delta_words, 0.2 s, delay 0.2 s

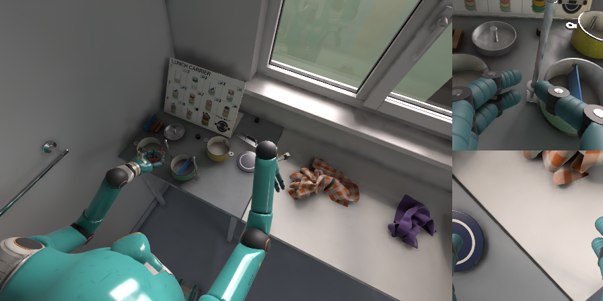R 225 865 431, 28 95 12, 39 0 -92, 126, tips 0 -75 145, 12 73 146, -12 73 147. L -265 868 511, 40 56 73, 88 -2 -48, 12, tips 0 15 145, 12 -14 146, -12 -14 146. Base. Camera 997, 3 85 53, 100 -4 0

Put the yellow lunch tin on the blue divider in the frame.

R right 0t500500500i500500500m500500500 L right 0 open 1t500499500i500500500m500500500 B495490557
